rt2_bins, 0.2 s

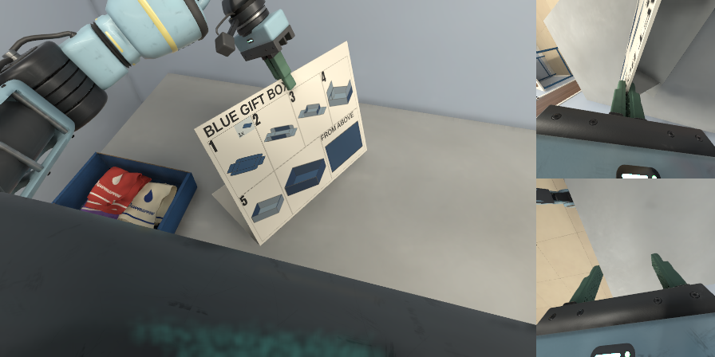R 410 -340 371, 1 0 -100, 100 1 1, 81. L 572 89 314, -5 -56 -83, 47 72 -51, 3. Base. Head 14 55. Camera 127 18 615, 56 14 -82, 24 -97 0

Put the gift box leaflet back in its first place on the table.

0 128 128 128 128 128 128 68 121 119 128 128 128 107 255 128 128 128 128 128
